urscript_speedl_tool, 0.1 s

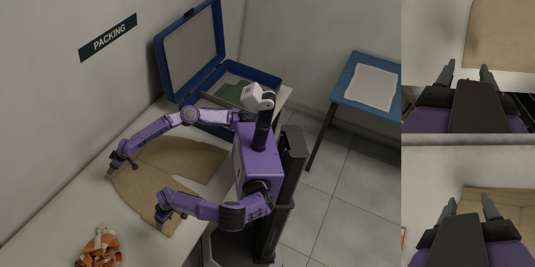R -370 1451 1197, -45 88 14, 30 0 95, 60. L -87 1454 890, -8 100 5, 57 0 82, 60. Base. Camera 1535, 4 70 71, 100 -5 0

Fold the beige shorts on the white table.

speedl(in_tool([-0.015, -0.010, 0.084, 0.00, 0.18, 0.10]), a=5) # right
rq_move(92) # right
speedl(in_tool([-0.011, 0.009, 0.078, -0.04, -0.11, 0.01]), a=5) # left
rq_move(92) # left
set_base([0.000, 0.000, 0.00])
